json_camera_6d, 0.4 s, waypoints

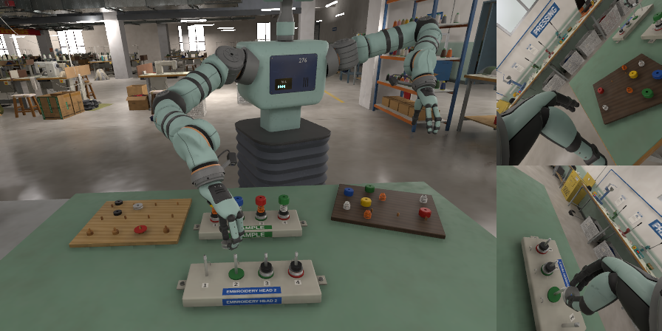R -35 144 588, 3 93 38, 52 31 -80, 14, tips 12 24 104, 20 49 105, 6 52 104. L 530 -120 919, 4 93 37, -1 -37 93, 81, tips 13 10 103, 18 -89 104, 3 -90 105. Base. Camera 457, -3 -93 -37
{"right": {"position": [-0.035, 0.144, 0.588], "rotation": [0.856, -0.217, 0.469, 0.516, 0.309, -0.799], "gripper": 0.014, "thumb": [0.012, 0.024, 0.104], "index": [0.020, 0.049, 0.105], "middle": [0.006, 0.052, 0.104]}, "left": {"position": [0.530, -0.120, 0.919], "rotation": [-0.999, 0.036, 0.005, -0.009, -0.374, 0.928], "gripper": 0.081, "thumb": [0.013, 0.010, 0.103], "index": [0.018, -0.089, 0.104], "middle": [0.003, -0.090, 0.105]}, "base": [0.000, 0.000, 0.000]}

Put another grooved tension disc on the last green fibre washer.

{"right": {"position": [-0.025, 0.152, 0.585], "rotation": [0.859, -0.216, 0.464, 0.510, 0.312, -0.801], "gripper": 0.000, "thumb": [0.014, 0.034, 0.102], "index": [0.019, 0.044, 0.104], "middle": [0.005, 0.048, 0.103]}, "left": {"position": [0.529, -0.121, 0.919], "rotation": [-0.999, 0.036, 0.005, -0.009, -0.373, 0.928], "gripper": 0.081, "thumb": [0.013, 0.010, 0.103], "index": [0.018, -0.089, 0.104], "middle": [0.003, -0.090, 0.105]}, "base": [0.000, 0.000, 0.000]}
